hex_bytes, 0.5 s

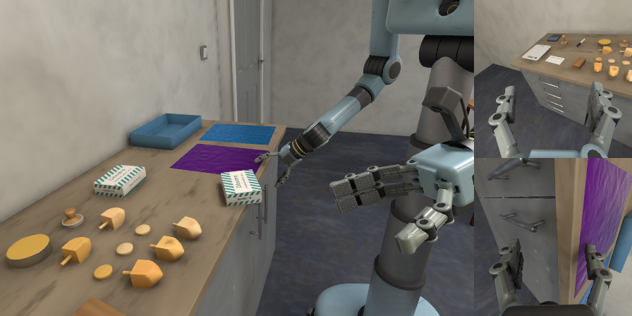R 91 503 942, -67 70 24, -66 -71 23, 93. L 139 215 281, -91 34 -24, -17 21 96, 104. Camera 1368, -1 42 91, 100 3 0

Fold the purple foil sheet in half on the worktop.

7AB6FA6C97C38437C541B7FF7FF7FF800800800000
